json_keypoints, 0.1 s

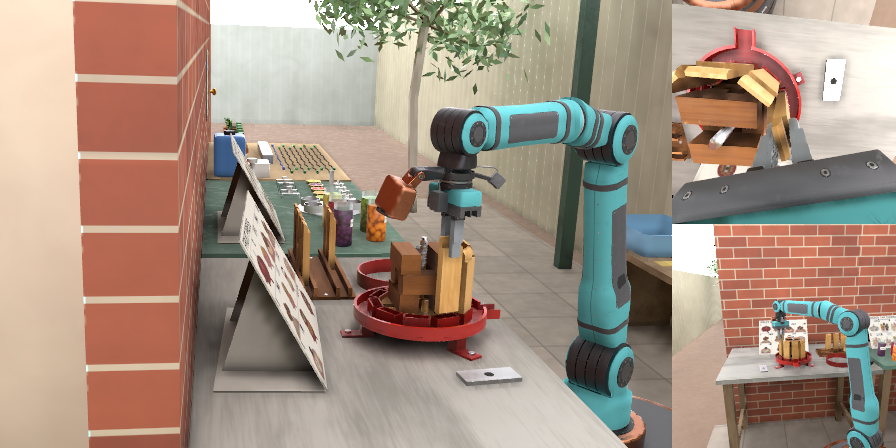R 620 333 204, 0 1 -100, -24 97 1, 15. Camera 1168 1720 594, -22 -95 -23, -98 22 4
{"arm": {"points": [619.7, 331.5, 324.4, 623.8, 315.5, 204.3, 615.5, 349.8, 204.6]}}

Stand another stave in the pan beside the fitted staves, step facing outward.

{"arm": {"points": [619.4, 330.9, 321.9, 621.8, 322.3, 201.8, 617.1, 341.9, 202.0]}}
